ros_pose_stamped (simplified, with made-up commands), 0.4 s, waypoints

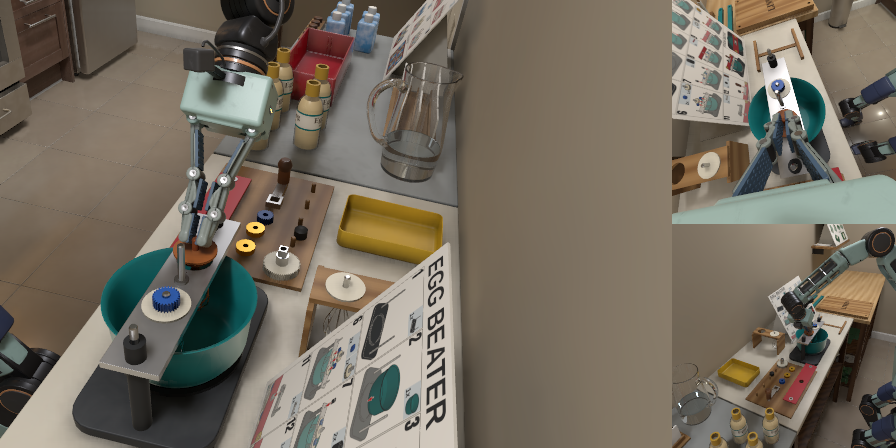R 502 28 984, -1 -67 -74, -100 2 0, 6. Base. Camera 672 -449 1380, -3 81 -59, 98 15 15
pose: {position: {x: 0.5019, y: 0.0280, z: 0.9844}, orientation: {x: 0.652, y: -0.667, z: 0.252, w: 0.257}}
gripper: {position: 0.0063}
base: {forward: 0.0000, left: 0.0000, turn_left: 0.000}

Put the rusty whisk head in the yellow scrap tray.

pose: {position: {x: 0.5019, y: 0.0280, z: 1.0644}, orientation: {x: 0.652, y: -0.667, z: 0.252, w: 0.257}}
gripper: {position: 0.0000}
base: {forward: -0.0003, left: 0.0000, turn_left: 0.000}
